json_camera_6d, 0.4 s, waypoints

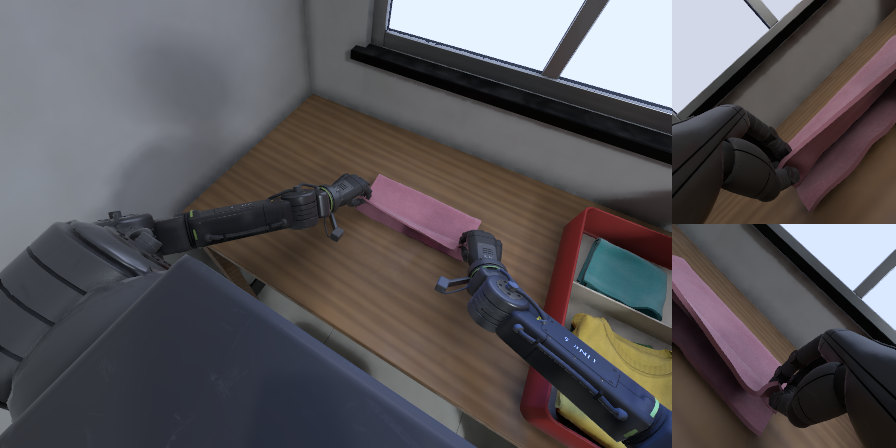R 285 52 654, 11 12 99, 23 -97 9, 0, tips 13 36 103, 19 48 105, 3 48 106, -11 41 102, -24 43 92. L 66 -60 725, 37 20 91, -65 75 10, 0, tips 13 -36 103, 18 -48 105, 3 -46 105, -11 -43 102, -23 -45 92. Base. Head 32 57. Camera 612, 0 -54 -84
{"right": {"position": [0.285, 0.052, 0.654], "rotation": [-0.967, -0.219, 0.131, 0.232, -0.968, 0.095], "gripper": 0.000, "thumb": [0.013, 0.036, 0.103], "index": [0.019, 0.048, 0.105], "middle": [0.003, 0.048, 0.106], "ring": [-0.011, 0.041, 0.102], "little": [-0.024, 0.043, 0.092]}, "left": {"position": [0.066, -0.060, 0.725], "rotation": [0.663, 0.627, -0.409, -0.650, 0.753, 0.100], "gripper": 0.000, "thumb": [0.013, -0.036, 0.103], "index": [0.018, -0.048, 0.105], "middle": [0.003, -0.046, 0.105], "ring": [-0.011, -0.043, 0.102], "little": [-0.023, -0.045, 0.092]}, "base": [0.000, 0.000, 0.000], "head": [0.560, 0.996]}

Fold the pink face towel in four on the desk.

{"right": {"position": [0.282, 0.060, 0.660], "rotation": [-0.965, -0.220, 0.142, 0.233, -0.969, 0.084], "gripper": 0.000, "thumb": [0.015, 0.053, 0.094], "index": [0.017, 0.035, 0.100], "middle": [0.004, 0.041, 0.102], "ring": [-0.011, 0.041, 0.102], "little": [-0.024, 0.043, 0.092]}, "left": {"position": [0.063, -0.052, 0.731], "rotation": [0.663, 0.631, -0.404, -0.646, 0.754, 0.117], "gripper": 0.000, "thumb": [0.015, -0.055, 0.094], "index": [0.017, -0.035, 0.100], "middle": [0.004, -0.042, 0.103], "ring": [-0.011, -0.043, 0.102], "little": [-0.023, -0.044, 0.092]}, "base": [0.000, 0.000, 0.000], "head": [0.560, 0.996]}
